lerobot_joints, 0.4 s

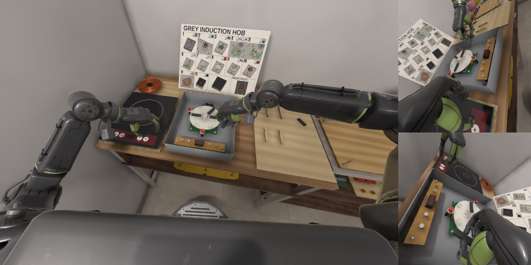R joints 91 47 -102 109 85 -42 3, 462 -92 98, 0 0 -100, 48 87 0, 3, tips 18 33 106, 18 58 108, 7 45 63, -10 43 56, -22 42 51. L joints 18 47 -8 125 71 -85 -16, 399 223 108, 3 -1 -100, -59 81 -3, 37, tips 15 -21 124, 23 -73 125, 7 -72 125, -10 -40 66, -22 -39 60. Torso joints 442. Base. Head 3 55. Camera 95 4 550, 57 3 -82, 5 -100 0
{"right_j1.pos": 91.1, "right_j2.pos": 46.6, "right_j3.pos": -102.1, "right_j4.pos": 109.1, "right_j5.pos": 85.0, "right_j6.pos": -42.1, "right_j7.pos": 2.6, "right_grip.pos": 4, "right_thumb_x.pos": 18.0, "right_thumb_y.pos": 33.2, "right_thumb_z.pos": 106.3, "right_index_x.pos": 18.5, "right_index_y.pos": 58.1, "right_index_z.pos": 107.9, "right_middle_x.pos": 6.7, "right_middle_y.pos": 45.1, "right_middle_z.pos": 62.6, "right_ring_x.pos": -10.0, "right_ring_y.pos": 43.2, "right_ring_z.pos": 55.8, "right_little_x.pos": -22.0, "right_little_y.pos": 41.8, "right_little_z.pos": 50.7, "left_j1.pos": 18.0, "left_j2.pos": 47.3, "left_j3.pos": -7.5, "left_j4.pos": 124.5, "left_j5.pos": 71.1, "left_j6.pos": -85.3, "left_j7.pos": -15.8, "left_grip.pos": 38, "left_thumb_x.pos": 14.9, "left_thumb_y.pos": -20.7, "left_thumb_z.pos": 124.3, "left_index_x.pos": 23.2, "left_index_y.pos": -72.7, "left_index_z.pos": 125.4, "left_middle_x.pos": 6.6, "left_middle_y.pos": -72.3, "left_middle_z.pos": 124.8, "left_ring_x.pos": -10.3, "left_ring_y.pos": -40.1, "left_ring_z.pos": 65.8, "left_little_x.pos": -21.7, "left_little_y.pos": -38.8, "left_little_z.pos": 59.5, "t1.pos": 442.1, "forward.pos": 0.0, "left.pos": 0.0, "turn_left.pos": 0.0, "pan.pos": 2.8, "tilt.pos": 54.8}

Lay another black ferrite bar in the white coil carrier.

{"right_j1.pos": 88.5, "right_j2.pos": 29.5, "right_j3.pos": -101.0, "right_j4.pos": 97.5, "right_j5.pos": 74.2, "right_j6.pos": -42.8, "right_j7.pos": 20.6, "right_grip.pos": 0, "right_thumb_x.pos": 17.9, "right_thumb_y.pos": 37.6, "right_thumb_z.pos": 103.7, "right_index_x.pos": 19.7, "right_index_y.pos": 51.2, "right_index_z.pos": 104.3, "right_middle_x.pos": 6.7, "right_middle_y.pos": 45.2, "right_middle_z.pos": 62.4, "right_ring_x.pos": -10.1, "right_ring_y.pos": 43.6, "right_ring_z.pos": 55.6, "right_little_x.pos": -21.4, "right_little_y.pos": 41.4, "right_little_z.pos": 50.9, "left_j1.pos": 18.1, "left_j2.pos": 47.3, "left_j3.pos": -7.4, "left_j4.pos": 124.6, "left_j5.pos": 71.2, "left_j6.pos": -85.4, "left_j7.pos": -15.7, "left_grip.pos": 38, "left_thumb_x.pos": 14.9, "left_thumb_y.pos": -20.8, "left_thumb_z.pos": 124.0, "left_index_x.pos": 23.2, "left_index_y.pos": -73.3, "left_index_z.pos": 125.3, "left_middle_x.pos": 6.7, "left_middle_y.pos": -72.4, "left_middle_z.pos": 124.8, "left_ring_x.pos": -10.3, "left_ring_y.pos": -40.0, "left_ring_z.pos": 65.7, "left_little_x.pos": -21.4, "left_little_y.pos": -38.7, "left_little_z.pos": 59.6, "t1.pos": 441.4, "forward.pos": 0.0, "left.pos": 0.1, "turn_left.pos": 0.0, "pan.pos": 2.8, "tilt.pos": 54.8}
